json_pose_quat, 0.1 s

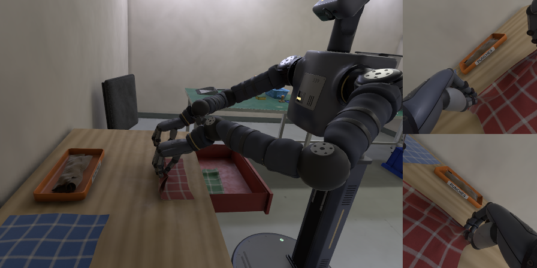R 624 -122 869, 26 2 -97, 96 7 26, 0, tips 16 40 122, 21 55 125, 4 55 124, -12 51 122, -28 53 109. L 623 91 886, 25 -4 -97, -96 13 -26, 0, tips 16 -38 126, 22 -50 126, 4 -49 126, -12 -47 121, -28 -49 109. Base. Camera 650 769 1279, -19 -91 -36, -98 17 9
{"right": {"position": [0.624, -0.122, 0.869], "rotation": [0.089, 0.674, 0.727, 0.097], "gripper": 0.000, "thumb": [0.016, 0.040, 0.122], "index": [0.021, 0.055, 0.125], "middle": [0.004, 0.055, 0.124], "ring": [-0.012, 0.051, 0.122], "little": [-0.028, 0.053, 0.109]}, "left": {"position": [0.623, 0.091, 0.886], "rotation": [0.085, -0.651, 0.748, -0.098], "gripper": 0.000, "thumb": [0.016, -0.038, 0.126], "index": [0.022, -0.050, 0.126], "middle": [0.004, -0.049, 0.126], "ring": [-0.012, -0.047, 0.121], "little": [-0.028, -0.049, 0.109]}, "base": [0.000, 0.000, 0.000]}

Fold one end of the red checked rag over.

{"right": {"position": [0.611, -0.122, 0.871], "rotation": [0.110, 0.668, 0.727, 0.119], "thumb": [0.016, 0.048, 0.119], "index": [0.021, 0.049, 0.123], "middle": [0.004, 0.053, 0.123], "ring": [-0.013, 0.051, 0.122]}, "left": {"position": [0.606, 0.091, 0.889], "rotation": [0.106, -0.651, 0.741, -0.123], "thumb": [0.016, -0.057, 0.119], "index": [0.020, -0.040, 0.122], "middle": [0.005, -0.045, 0.124], "little": [-0.028, -0.050, 0.109]}}
